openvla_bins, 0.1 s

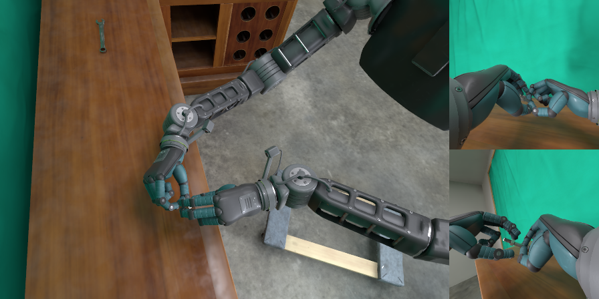R -100 129 581, 28 96 -4, -54 12 -83, 0, tips 18 35 106, 20 50 107, 6 45 63, -10 43 56. L -69 109 570, -89 15 44, 42 -16 89, 30, tips 15 -24 125, 24 -69 125, 7 -69 125, -10 -40 66. Base. Camera 1629, 13 -50 -85

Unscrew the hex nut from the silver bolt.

128 128 128 128 128 128 0 128 128 128 128 128 128 128 128 128 128 128 128 128 127 128 103 131 142 79 128 128 128 128 128 128 128 128 128 128 128 128 128 128 128
